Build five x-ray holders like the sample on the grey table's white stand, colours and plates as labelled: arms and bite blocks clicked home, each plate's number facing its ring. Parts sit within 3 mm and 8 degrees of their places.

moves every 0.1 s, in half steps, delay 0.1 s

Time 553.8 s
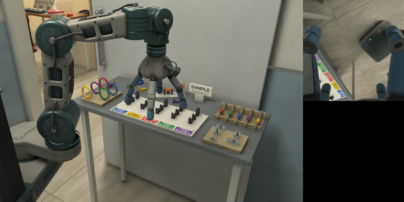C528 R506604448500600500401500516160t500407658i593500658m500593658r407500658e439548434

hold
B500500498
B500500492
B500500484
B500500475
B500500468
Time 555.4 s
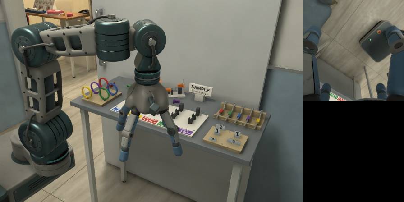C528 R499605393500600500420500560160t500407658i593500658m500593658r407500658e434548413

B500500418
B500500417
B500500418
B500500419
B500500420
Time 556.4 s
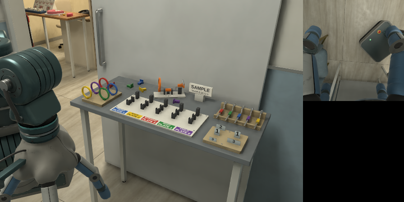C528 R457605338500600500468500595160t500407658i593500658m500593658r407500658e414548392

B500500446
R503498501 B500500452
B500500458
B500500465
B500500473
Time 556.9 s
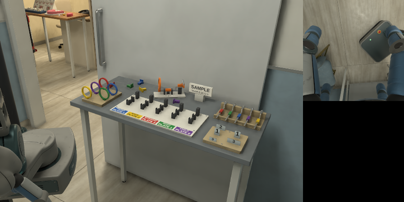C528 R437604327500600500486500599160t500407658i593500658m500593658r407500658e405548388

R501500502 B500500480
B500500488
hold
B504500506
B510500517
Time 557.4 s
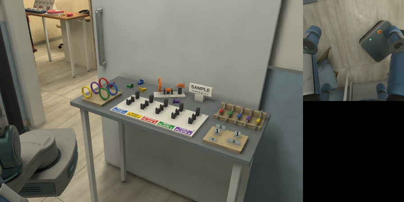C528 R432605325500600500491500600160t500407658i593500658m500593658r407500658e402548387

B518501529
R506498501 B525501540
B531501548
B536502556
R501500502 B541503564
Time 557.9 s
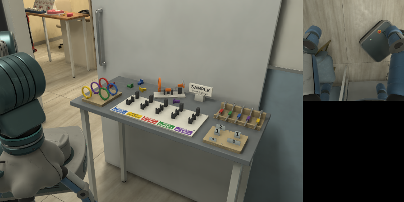C528 R460604334500600500478500597160t500407658i593500658m500593658r407500658e418548390

B544503569
B547503572
B549503575
R501498502 B550504576
B549504575
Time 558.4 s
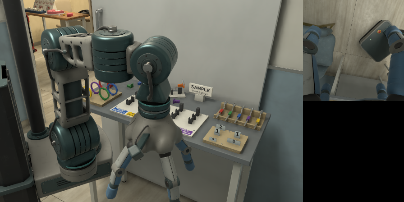C528 R510605363500600500452500588160t500407658i593500658m500593658r407500658e453548405

B547503571
B543503565
B540503561
B535502554
B529502544
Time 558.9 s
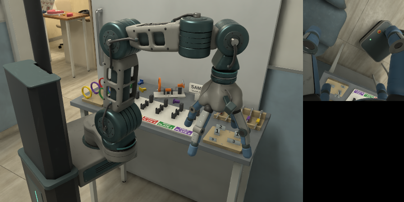C528 R549604402500600500430500572160t500407658i593500658m500593658r407500658e484548429

B523501534
R498500497 B516501523
B509501513
R497502495
hold
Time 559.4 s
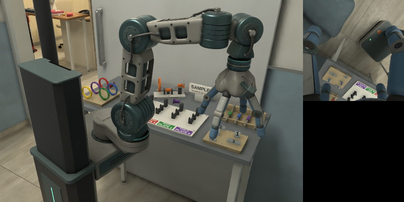C528 R560604419500600500424500565160t500407658i593500658m500593658r407500658e495548442

hold
hold
B500500500
Ri505500498r495500498
Ri514500493r486500493
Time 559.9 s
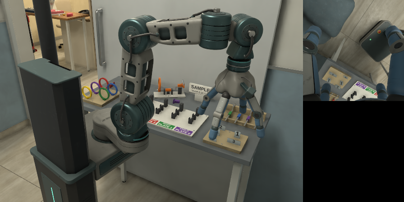C528 R560605419500600500424500565160t500407658i593500658m500593658r407500658e495548441

Ri520500489r480500489
Ri520500488r480500488
Ri517500488r483500488
Ri513500490r487500490
hold
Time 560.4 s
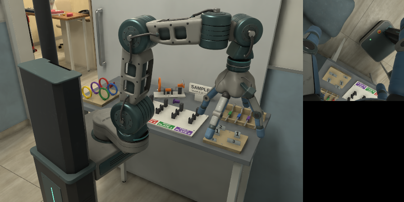C528 R560605419500600500424500565160t500407658i618500644m500593658r382500644e495548441

hold
R507504510t500504500i502500498m500496500r498500498e500504468
R517512525t500512500m500488500e508512447
R529524543500498500500e526522449
R543536568502496499500t500511500m500489500e544532468
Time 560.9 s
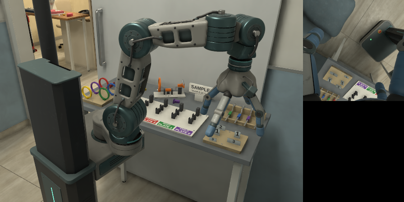C528 R563607423500600499424500564148t500417658i624500638m500584658r376500638e497551433

R551544584502496499500t500511500m500490500e553538489
R555546589503496501500t500511500m500489500
R555544589502496499500t500511500m500490500
R557542589502496499500t500511500m500490500
R555542589502496499500t500511500m500490500
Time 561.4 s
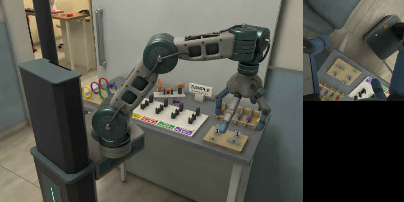C528 R576617444500600499421500562120t500431658i624500638m500571658r376500638e510560434

R557542589502494499500t500511500m500489500
R556542587t500511500m500489500
R556542587499496498500t500512500m500489500
R556542587499496498500t500512500m500489500
R556540587502496499500t500512499m500488499
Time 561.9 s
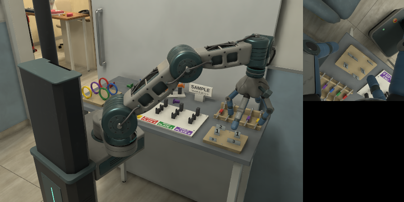C528 R591628468499600499419500559087t500449658i624500638m500556658r376500638e527571445

R556540587502496499500t500513499m500488499
R556540587501496497500t500513500m500487500
R558542586501496497500t500512500m500488500
R557542585499496498500t500511500m500488500
R558540586499496498500t500512500m500488500
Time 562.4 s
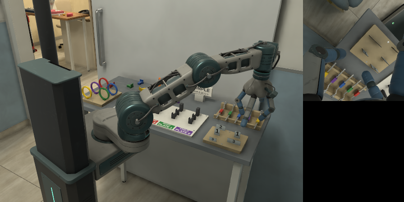C528 R606640491499600500417499556051t500468657i624500638m500538658r376500638e544581460

R557540589501496497500t500511500m500488500
R556540587501496497500t500505500m500488500
R557540585501496497500t500503499m500496499
R555538581499496496500t500511495i498500502m500485493r502500502
R550534575498496497500t500502499i500500499m500496498r501500500
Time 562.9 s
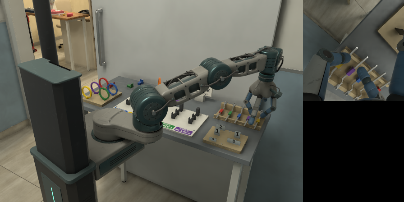C528 R621651514499600501415498553025t500480657i624500638m500524657r376500638e559592480

R537524555t500508496i498500502m500485494r502500502
R525514537501498497500t500511494i495500504m500480490r505500504
R513506513t500514492i493500506m500478487r507500506
Rt500494503i502500498m500507504r498500498
Rt500489506m500514508
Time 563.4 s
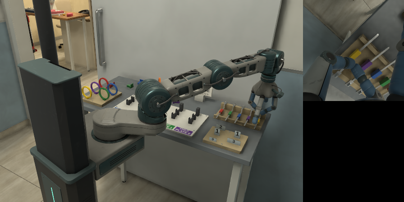C528 R628656525499600500414499551000t500492651i619500643m500506649r382500643e565599494

R500498500
hold
hold
R500508500
R499518498
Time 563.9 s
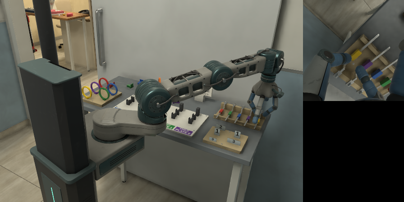C528 R628656525500600500414500551019t500481657i624500638m500519657r376500638e565599494

R498530497
R498538497
R498534501
R498524501
R500512500
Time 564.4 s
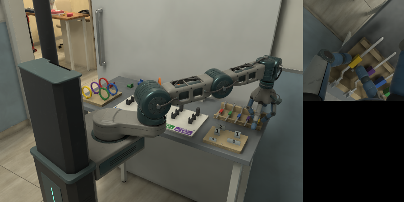C528 R628664525500600500414500551020t500481657i624500638m500519657r376500638e566607493

hold
R500500500
hold
Rt500505500m500495500
hold
Rt500505500
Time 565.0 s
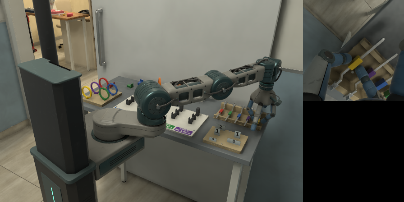C528 R628665524500600500414500551016t500483657i624500638m500518657r376500638e566608492

Rt500505500m500495500
Rt500501500m500499500
Rt500509495i497500502m500485492r503500502
Rt500517488i493500506m500472481r507500506
Rt500523484m500464473
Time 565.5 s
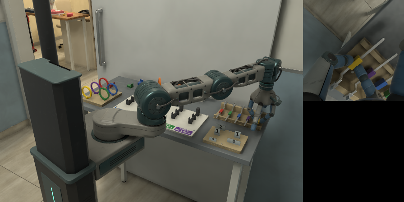C528 R628665524500600500414500551008t500487657i622500639m500514657r378500639e566608492

R500496500i493500505r507500505
R500488500i493500505r507500505
R498476501i493500505r507500505
R486460504i493500505r507500505
R471450507i493500505r507500505
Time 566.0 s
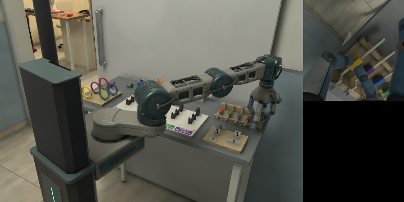C528 R628662525500600500414500551006t500488656i612500647m500513657r388500647e566606493

R447450511i493500504r507500504
R426458519t500521487i493500504r507500504e451460477
R407470524i492500504r508500504e437468477
R397478526i493500504r507500504
R394486528504500507500
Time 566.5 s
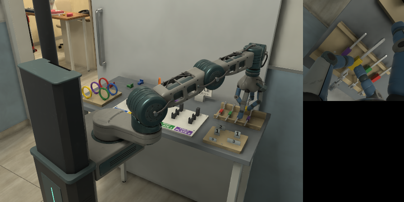C528 R610651529501600500414501551006t500488656i602500654m500513657r398500654e556596488

R392490529507500510500
R391494528508500512500
R391496528507500510500
R391496528506500508500
R391496528504498507500
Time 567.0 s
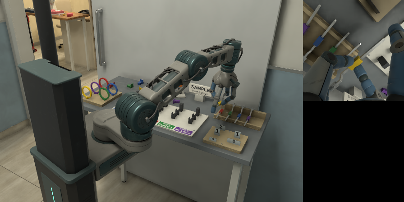C528 R581648537495600505414493551006t500488656i598500656m500513657r402500656e538586483

R391496528503498508500
R391496528
R391496528499500506500
R389496529499500506500
R392496529498500504500
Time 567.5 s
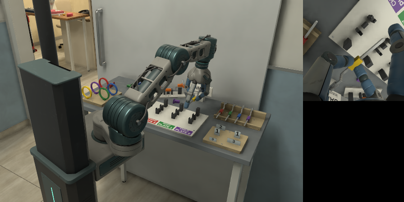C528 R552647545491599506415489551006t500488656i598500656m500513657r402500656e521580482

R392496529497498502500
R391496528
R392496529496500501500i499500500m500465473r501500500
R392498529494500499500e441466513
R392502529495500496500e448448513
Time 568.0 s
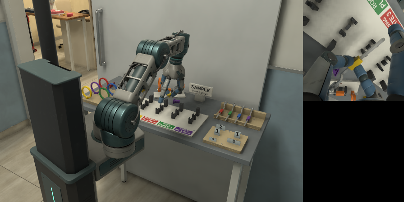C528 R523646552490599503415490551006t500488656i597500656m500513657r403500656e504576485

R395508527496500493500e461448514
R401516525497500492500e472462519
R416528522498498489500e478472522
R433536516498498487500e482482527
R461536510e493490522
